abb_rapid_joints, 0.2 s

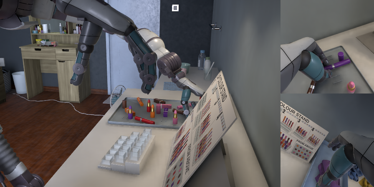R joints 112 75 -80 129 -116 75 -123, 622 -309 332, 0 0 -100, 100 0 0, 119, tips 21 -14 152, 30 130 154, 6 130 155. L joints 92 62 -94 96 53 -31 62, 765 317 24, 2 -31 -95, -100 -6 0, 5, tips 21 -40 153, 23 -78 154, 9 -54 92. Torso joints 474. Base. Camera 793 -796 462, -22 93 -30, 97 23 0
T_ROB_R: MoveAbsJ [112.0,74.9,-80.4,128.9,-115.7,75.1,-123.5], vmax, fine, tool0;
T_ROB_R: g_MoveTo 119.0;
T_ROB_R: Set_thumb [21.3,-13.6,151.9];
T_ROB_R: Set_index [29.9,129.6,153.6];
T_ROB_R: Set_middle [5.7,130.3,154.5];
T_ROB_L: MoveAbsJ [91.7,62.0,-94.1,96.2,53.3,-30.7,62.5], vmax, fine, tool0;
T_ROB_L: g_MoveTo 5.4;
T_ROB_L: Set_thumb [21.4,-40.5,152.6];
T_ROB_L: Set_index [23.5,-78.3,154.0];
T_ROB_L: Set_middle [8.7,-54.3,92.0];
Set_torso [474.2];
Set_base [0.0,0.0,0.0];

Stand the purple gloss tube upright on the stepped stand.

T_ROB_R: MoveAbsJ [112.0,74.8,-80.4,128.8,-115.7,75.1,-123.5], vmax, fine, tool0;
T_ROB_L: MoveAbsJ [91.7,62.0,-94.1,96.2,53.3,-30.7,62.4], vmax, fine, tool0;
T_ROB_L: g_MoveTo 0.0;
T_ROB_L: Set_thumb [22.4,-49.5,150.6];
T_ROB_L: Set_index [24.5,-69.3,152.0];
T_ROB_L: Set_middle [8.7,-54.2,87.7];
Set_base [-0.1,-0.1,0.0];
